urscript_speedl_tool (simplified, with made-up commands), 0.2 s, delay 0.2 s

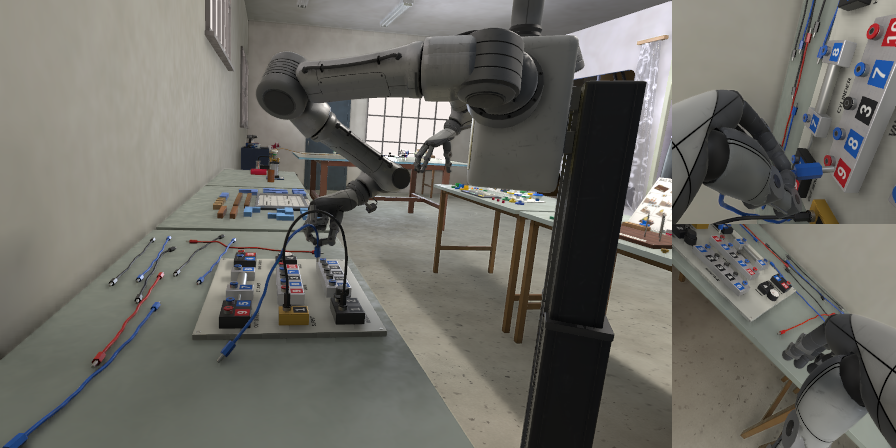R 360 99 1569, 0 100 0, -93 0 -37, 104, tips 9 -10 133, 25 112 135, 7 113 135, -11 113 131. L -30 253 1015, -18 78 -60, 98 12 -15, 0, tips 18 -43 122, 19 -58 123, 7 -48 67, -11 -47 60. Base. Camera 400, 1 20 98, 100 -5 0

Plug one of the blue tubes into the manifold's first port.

right: speedl(in_tool([0.002, 0.001, -0.002, 0.00, 0.00, 0.00]), a=5)
right: rq_move(0)
right: set_thumb([0.000, 0.000, 0.000])
right: set_index([0.000, 0.000, 0.000])
right: set_middle([0.000, 0.000, 0.000])
right: set_ring([0.000, 0.000, 0.000])
left: speedl(in_tool([0.068, 0.057, 0.022, 0.04, -0.36, 0.03]), a=5)
left: rq_move(255)
left: set_thumb([0.000, 0.000, 0.000])
left: set_index([0.000, 0.000, 0.000])
left: set_middle([0.000, 0.000, 0.000])
left: set_ring([0.000, 0.000, 0.000])
set_base([0.000, 0.000, 0.00])
